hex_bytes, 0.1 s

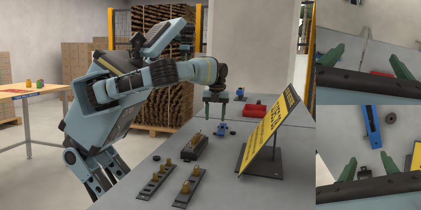R 256 303 1240, 0 100 -1, 95 0 -31, 58. L 160 104 1652, 0 100 0, 35 0 94, 110. Base. Camera 393, 0 20 98, 100 -1 0

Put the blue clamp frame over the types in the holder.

91885181C80E7F97CF791800800800800800800000800800800
